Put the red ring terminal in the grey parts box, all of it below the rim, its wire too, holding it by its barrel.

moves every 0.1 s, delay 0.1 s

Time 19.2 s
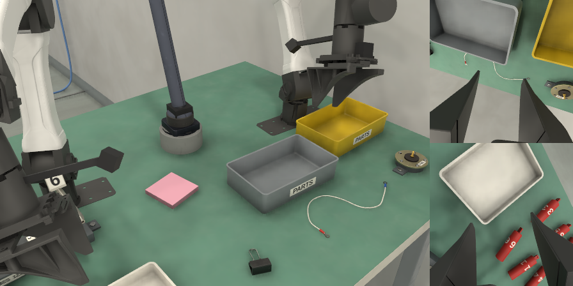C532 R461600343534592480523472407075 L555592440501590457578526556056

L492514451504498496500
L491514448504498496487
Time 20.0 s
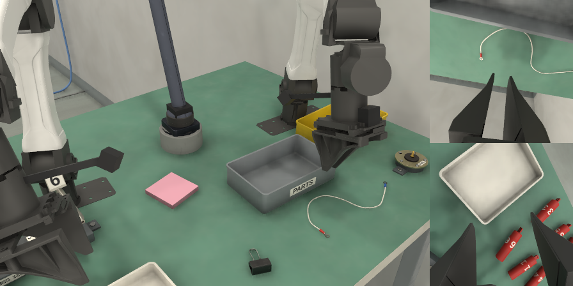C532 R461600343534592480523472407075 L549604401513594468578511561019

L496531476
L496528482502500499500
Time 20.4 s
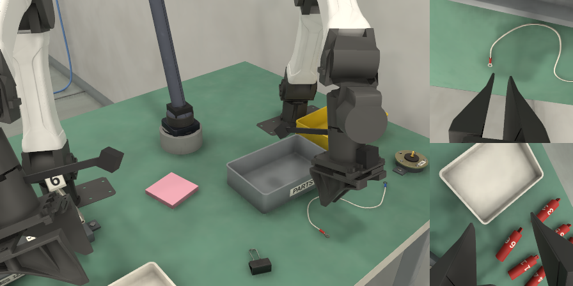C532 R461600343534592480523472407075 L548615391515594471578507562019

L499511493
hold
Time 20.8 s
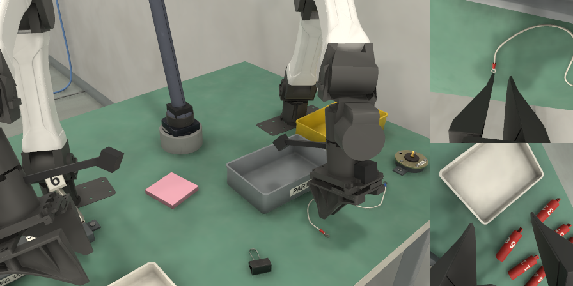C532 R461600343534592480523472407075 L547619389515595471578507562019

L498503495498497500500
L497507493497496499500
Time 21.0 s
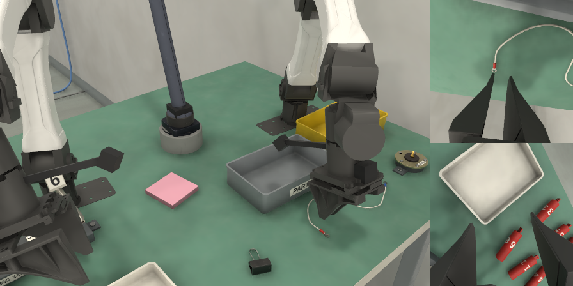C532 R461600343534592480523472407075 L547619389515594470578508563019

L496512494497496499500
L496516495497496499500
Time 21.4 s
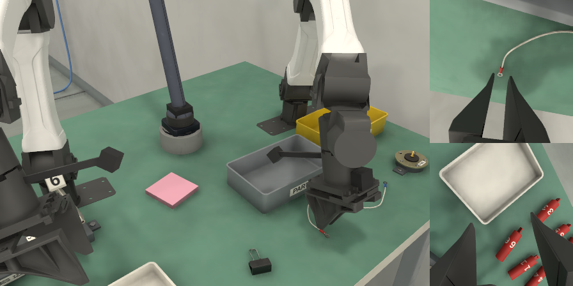C532 R461600343534592480523472407075 L546623386517593467574510566019

L500510500
L500507500
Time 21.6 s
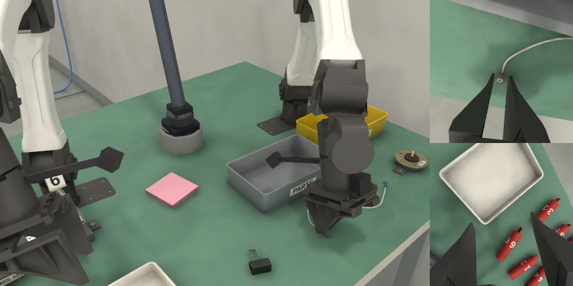C532 R461600343534592480523472407075 L546625386518593467574510566019

L499506500500500500481
hold
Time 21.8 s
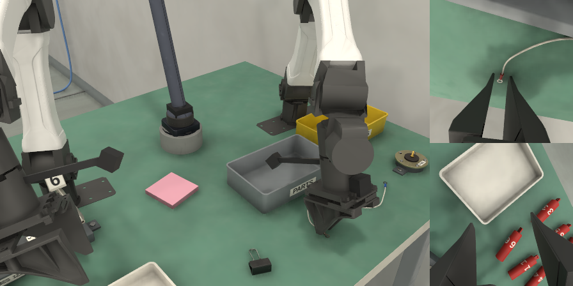C532 R461600343534592480523472407075 L546625386517593467574510566019

hold
hold
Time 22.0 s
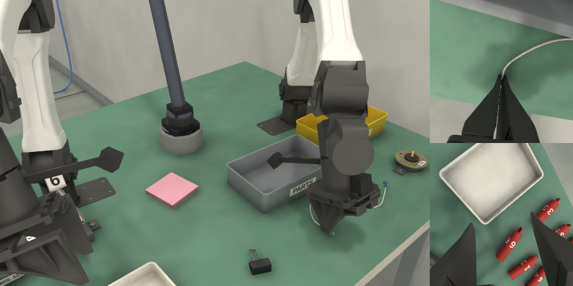C532 R461600343534592480523472407075 L546625387519593468574508567003

hold
hold
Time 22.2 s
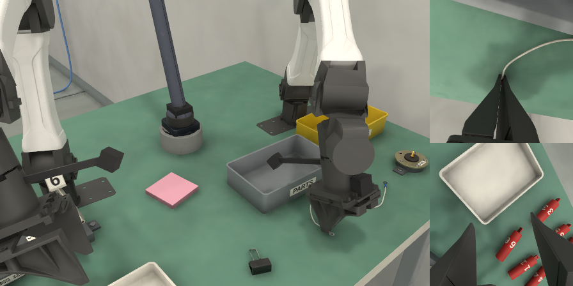C532 R461600343534592480523472407075 L546625386519592467574509567003

hold
hold
L497500501
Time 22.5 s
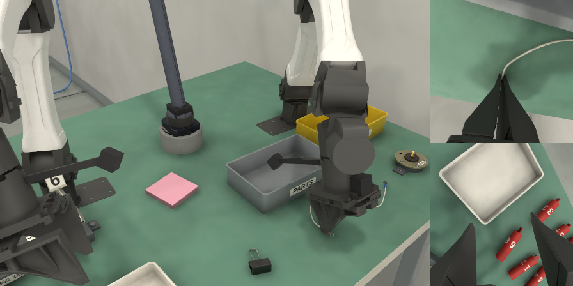C532 R461600343534592480523472407075 L546625386518592466574510566003

L497493501
L497481500
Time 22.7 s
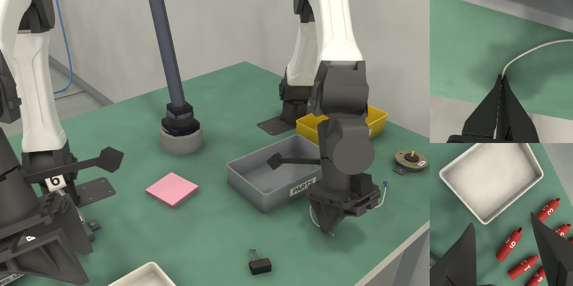C532 R461600343534592480523472407075 L546625386518593467574509567003

L497467498499500502500
L496454498496500504500
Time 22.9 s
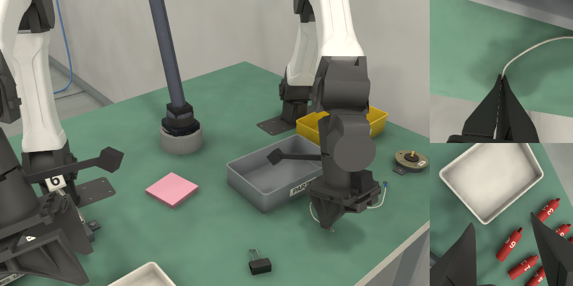C532 R461600343534592480523472407075 L547622387518593468574508567003

L496447501495500506500
L498445504495500508500
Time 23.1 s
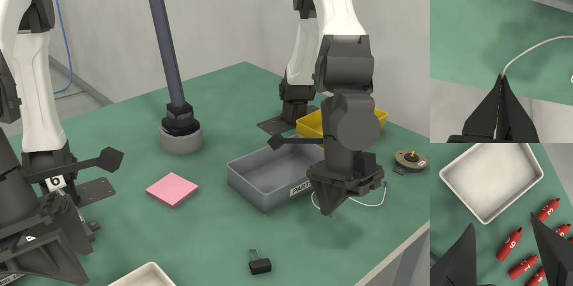C532 R461600343534592480523472407075 L546612386515593466574512566003

L499445505495500508500
L499445505494500508500
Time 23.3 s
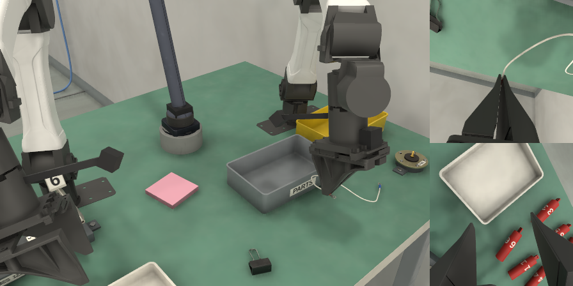C532 R461600343534592480523472407075 L545602387510592462573519565003

L499444504493500508500
L500442503493500507500
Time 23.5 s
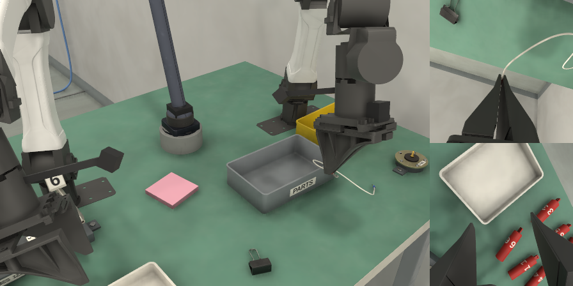C532 R461600343534592480523472407075 L545591388505591459572525564003

L500442503492499505500
L500443503491499504500
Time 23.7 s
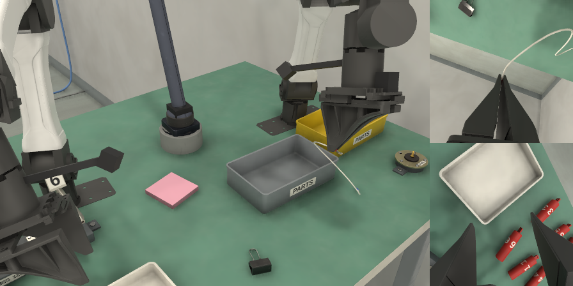C532 R461600343534592480523472407075 L545580388502589454571531563003

L500445506490498503500
L495450516492498504500
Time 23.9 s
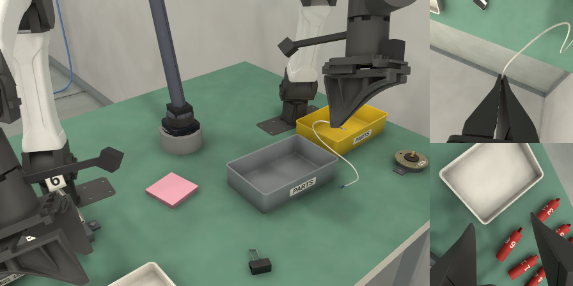C532 R461600343534592480523472407075 L545569388500586449570537562003

L489457528494498505500
L485469540497499506500
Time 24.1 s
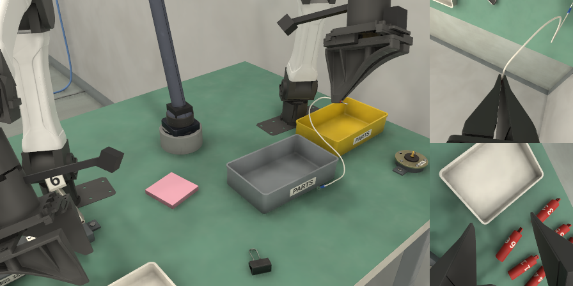C532 R461600343534592480523472407075 L544560392499583445568542561003

L481480546500500506500
L480489545502500506500
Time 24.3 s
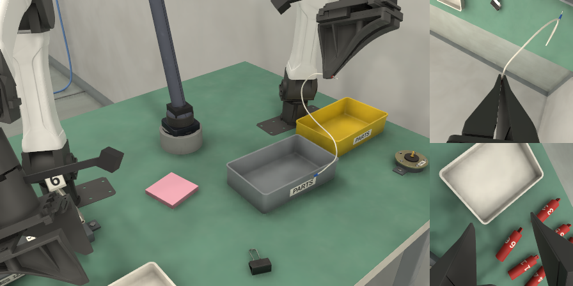C532 R461600343534592480523472407075 L540555400496582443566545560003

L482492540502499505500
L486494531501499504500
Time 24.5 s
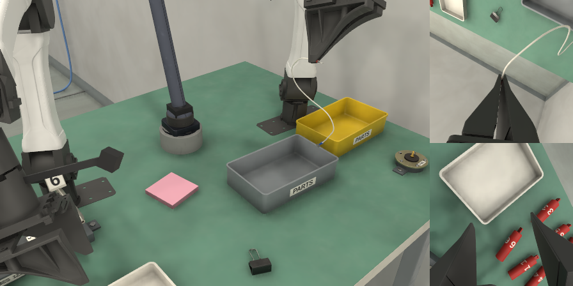C532 R461600343534592480523472407075 L536553408493582444564547561003

L491496522501500503500
L495498512
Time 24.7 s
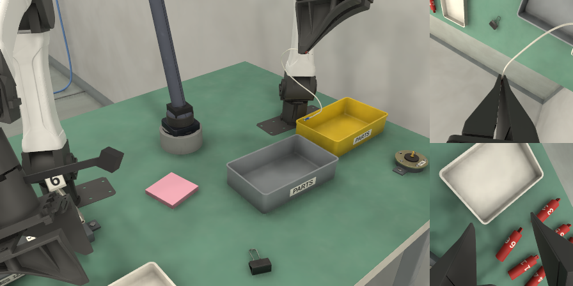C532 R461600343534592480523472407075 L534551414491583444562548561003

hold
hold
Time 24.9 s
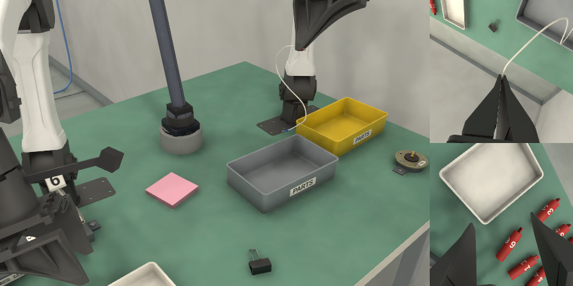C532 R461600343534592480523472407075 L533551416490583445562548562003

hold
hold
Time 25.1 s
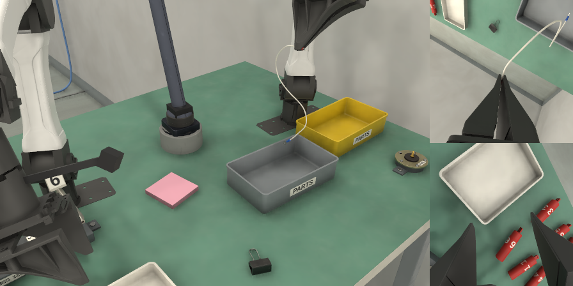C532 R461600343534592480523472407075 L533551416490583445562548562003

hold
hold
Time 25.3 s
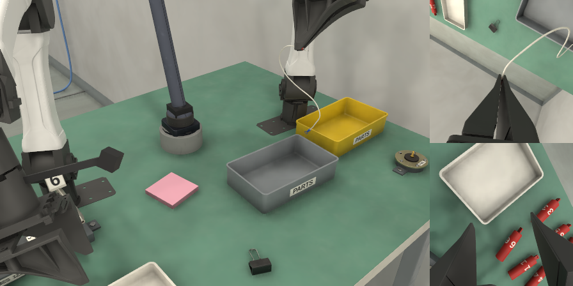C532 R461600343534592480523472407075 L533551416490583445562548562003

hold
hold
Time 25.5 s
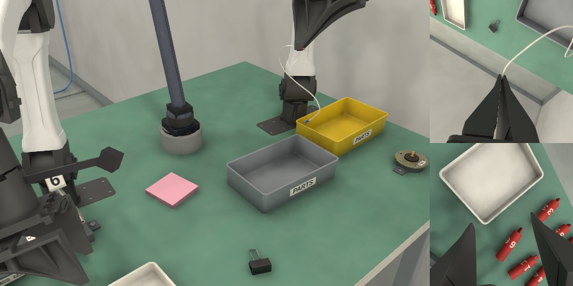C532 R461600343534592480523472407075 L533551416490583445562548562003

hold
hold
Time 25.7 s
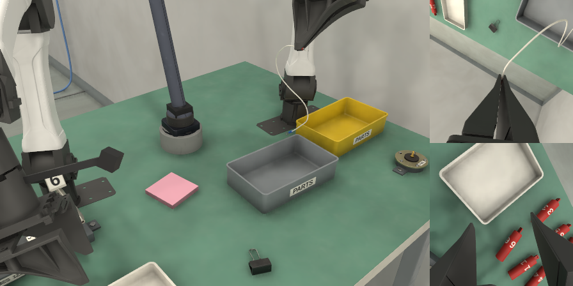C532 R461600343534592480523472407075 L533551416490583445562548562003

hold
hold
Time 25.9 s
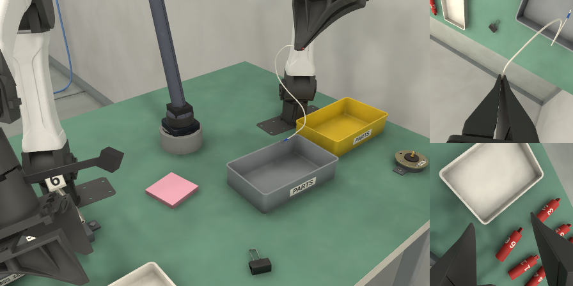C532 R461600343534592480523472407075 L533551416490583445562548562003

hold
hold
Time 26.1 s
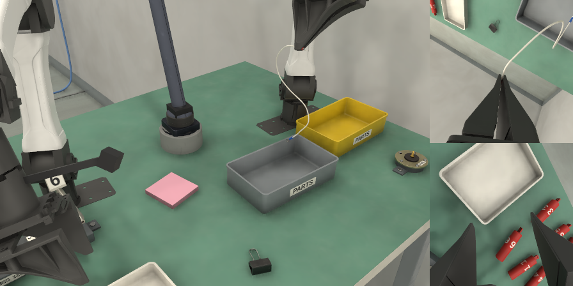C532 R461600343534592480523472407075 L533551416490583445562548562003

hold
hold
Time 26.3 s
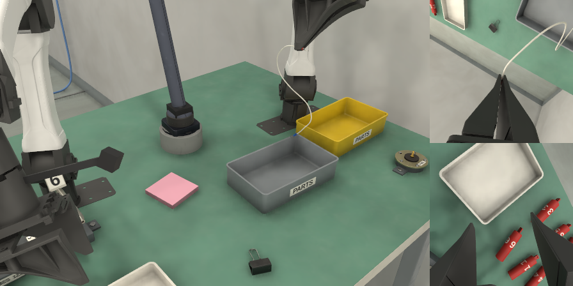C532 R461600343534592480523472407075 L533551416490583445562548562003

hold
hold
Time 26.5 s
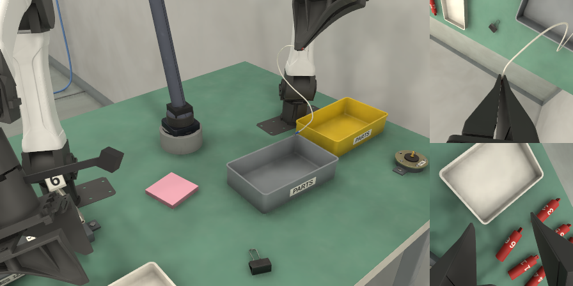C532 R461600343534592480523472407075 L533551416490583445562548562003

hold
hold
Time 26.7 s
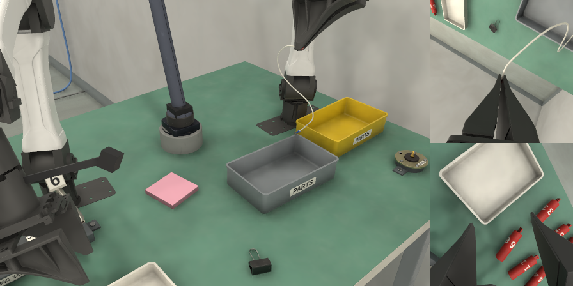C532 R461600343534592480523472407075 L533551416490583445562548562003

hold
L495501501500502500500
L489502500500505499500
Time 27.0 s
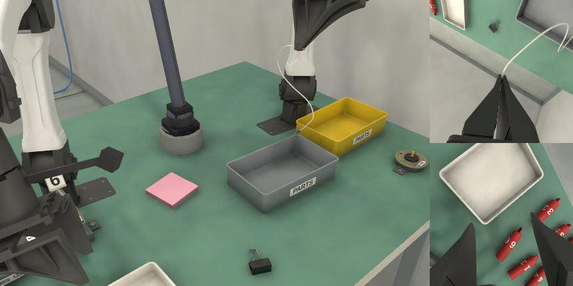C532 R461600343534592480523472407075 L533551416490583445562548562003

L481507498500508499500
L478514497500509498500
